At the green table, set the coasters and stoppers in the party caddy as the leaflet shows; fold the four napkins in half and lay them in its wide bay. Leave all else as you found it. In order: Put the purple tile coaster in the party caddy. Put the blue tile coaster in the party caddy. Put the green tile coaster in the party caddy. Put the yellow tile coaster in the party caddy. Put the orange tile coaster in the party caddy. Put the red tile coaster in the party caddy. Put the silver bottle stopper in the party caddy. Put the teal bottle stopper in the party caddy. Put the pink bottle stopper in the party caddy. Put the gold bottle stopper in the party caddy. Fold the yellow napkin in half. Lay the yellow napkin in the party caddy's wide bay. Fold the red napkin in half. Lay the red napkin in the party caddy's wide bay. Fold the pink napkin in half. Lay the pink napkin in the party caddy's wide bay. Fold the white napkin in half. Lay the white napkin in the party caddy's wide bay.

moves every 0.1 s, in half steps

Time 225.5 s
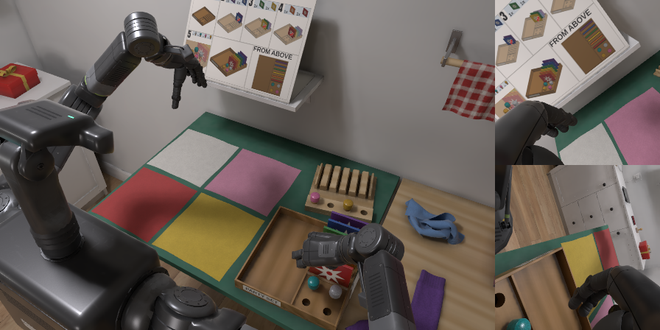C543 R534703383506590544401499514041t515519625i524575626m506575625r490540566l479539560e543657287 L458636468500600500448500414096t515512623i521394624m504394625r487393622l472396602e386639458

R497442516500512500500i500502500m500502500
R498458528500518500500
R500474542500526500500m500501500
R503486554500534500500
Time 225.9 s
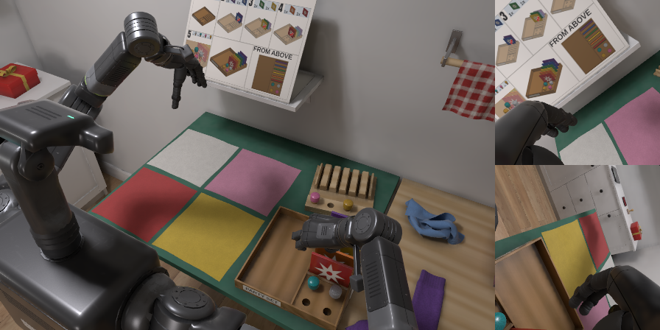C543 R535696390512590542404500529044t515517625i524576626m506577625r490540566l479539560e544658290 L458636468500600500448500414096t515512623i521394624m504394625r487393622l472396602e386639458

R503496559500538500500
R502500561501538498500
R504500562501538498500
R503500565500540500500e512514545
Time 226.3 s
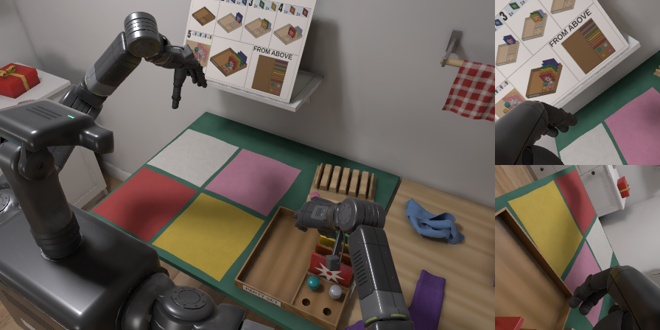C543 R537696403523590537416500554044t515517625i524576626m506577625r490540566l479539560e546662297 L458636468500600500448500414096t515512623i521394624m504394625r487393622l472396602e386639458

R503500568500540500500
R503498568501542498500
R504500566501542498500
R504500562501540498500
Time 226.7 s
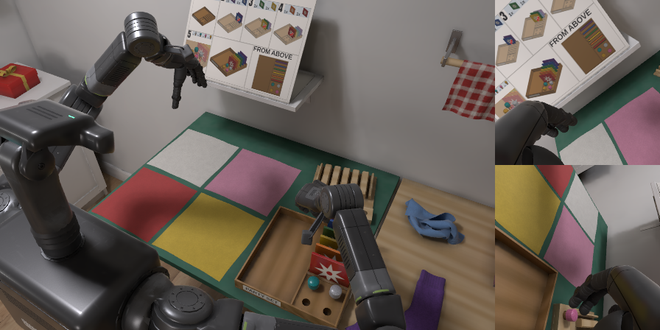C543 R539697417533590528435500576044t515517625i524576626m506577625r490540566l479539560e548665309 L458636468500600500448500414096t515512623i521394624m504394625r487393622l472396602e386639458

R504500562500538500500
R505500564502538501500
R504500566501540498500
R505500564501540498500
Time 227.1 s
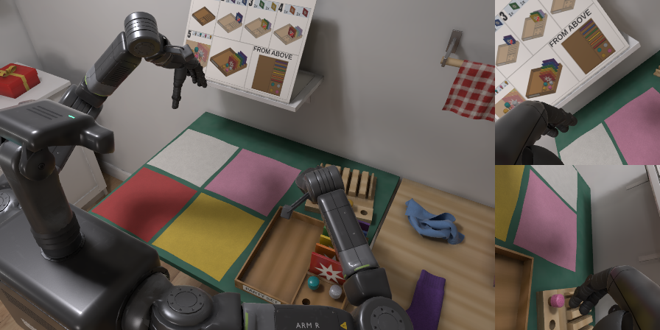C543 R540697430540590518458500591044t515517625i524576626m506577625r490540566l479539560e548668324 L458636468500600500448500414096t515512623i521394624m504394625r487393622l472396602e386639458

R503500563501540498500
R505500564500540500500
R504500566500540500500
R505500564501538498500
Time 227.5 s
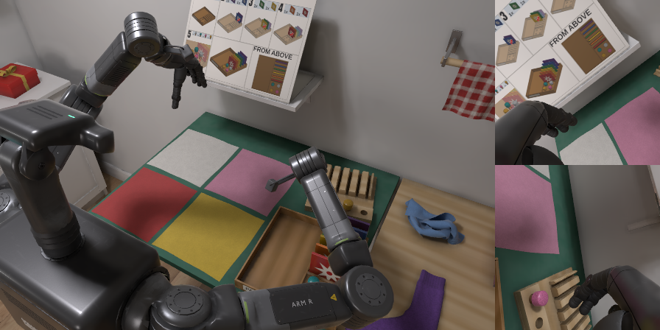C543 R542698443543590506486500599044t515517625i524576626m506577625r490540566l479539560e545670341 L458636468500600500448500414096t515512623i521394624m504394625r487393622l472396602e386639458

R504502562501536498500
R507504561501536498500
R508514554501532498500
R507526545501526498500e472502555
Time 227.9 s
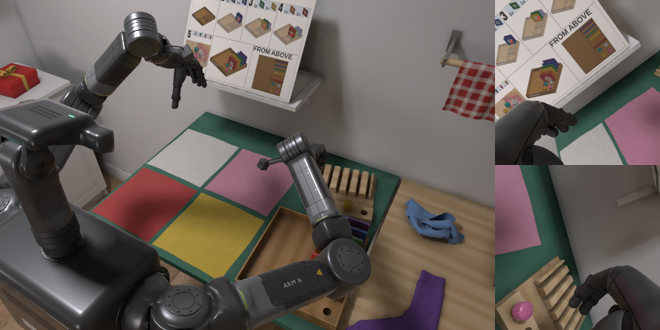C543 R544700455543590496510500600044t515517625i524576626m506577625r490540566l479539560e539671356 L458636468500600500448500414096t515512623i521394624m504394625r487393622l472396602e386639458

R506538534500516500500
R507546523500510500500
R507556514
R506560511
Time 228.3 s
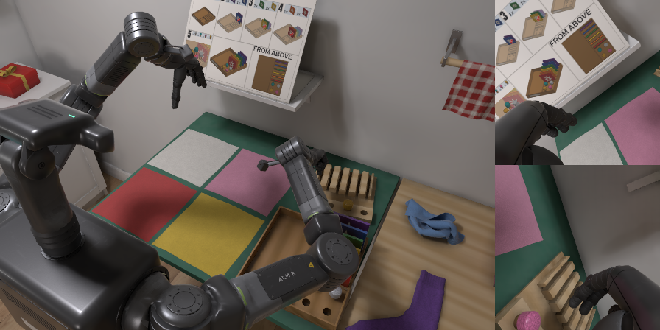C543 R546711460543590492517500599044t515517625i524576626m506577625r490540566l479539560e535674362 L458636468500600500448500414096t515512623i521394624m504394625r487393622l472396602e386639458

R505558509
R503546508
R502532505
R501520503
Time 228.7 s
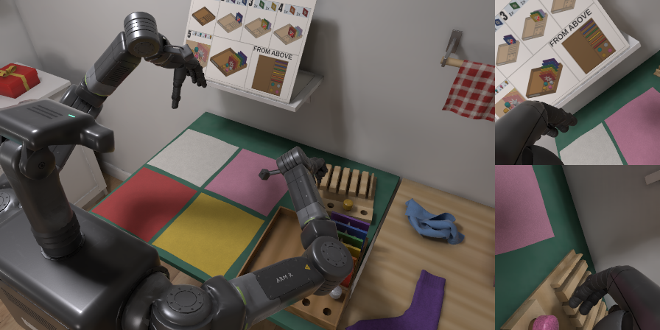C543 R546720461543590493516500599044t515517625i524576626m506577625r490540566l479539560e533678363 L458636468500600500448500414096t515512623i521394624m504394625r487393622l472396602e386639458

R500512500
hold
hold
hold
R499500497
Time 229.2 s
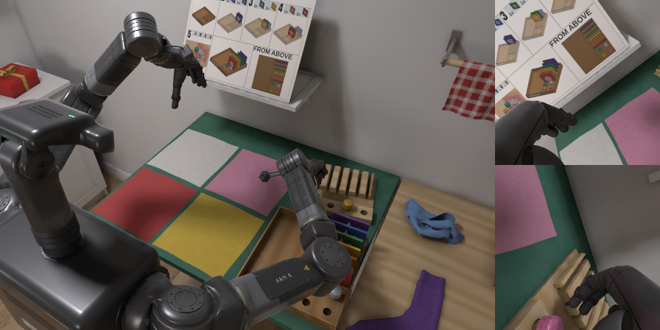C543 R546721462543590493516500599044t515517625i524576626m506577625r490540566l479539560e532679363 L458636468500600500448500414096t515512623i521394624m504394625r487393622l472396602e386639458

R499504497
R499510497
R499516497
R499520497
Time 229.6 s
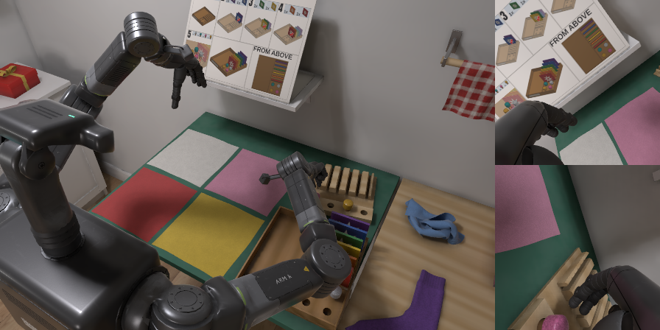C543 R547724461543590493516500599044t515517625i524576626m506577625r490540566l479539560e532680363 L458636468500600500448500414096t515512623i521394624m504394625r487393622l472396602e386639458

R499522497
R499520497
R499518497
R499512497
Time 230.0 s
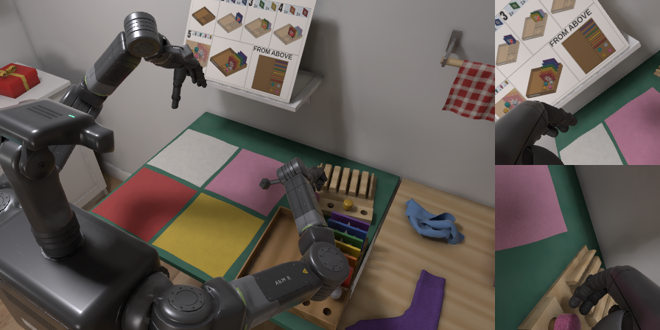C543 R547728461543590493516500599044t515517625i524576626m506577625r490540566l479539560e532682362 L458636468500600500448500414096t515512623i521394624m504394625r487393622l472396602e386639458

R498508499
hold
hold
hold
Rt500506500i500493500m500495500
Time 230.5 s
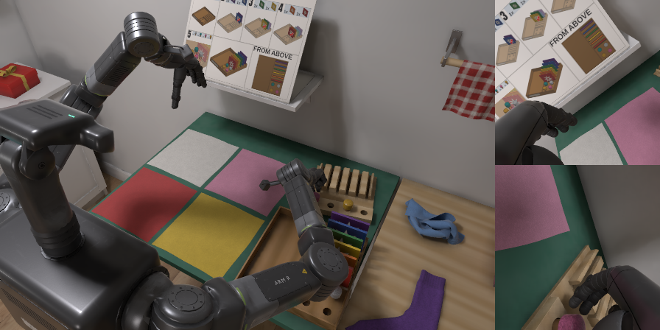C543 R547730461543590493516500599044t515518625i524576626m506577625r490540566l479539560e531683362 L458636468500600500448500414096t515512623i521394624m504394625r487393622l472396602e386639458

hold
Rt500506500i500493500m500495500
Rt500505500i500493500m500495500
Rt500505500i500493500m500495500
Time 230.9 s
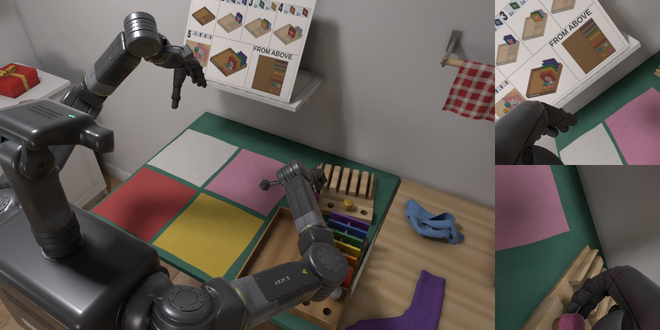C543 R547730461543590493516500599029t515525625i524567626m506570625r490540566l479539560e531683362 L458636468500600500448500414096t515512623i521394624m504394625r487393622l472396602e386639458

Rt500505500i500493500m500495500
R499498497t500500499i500498499m500495500
Rm500495500
Rm500495500
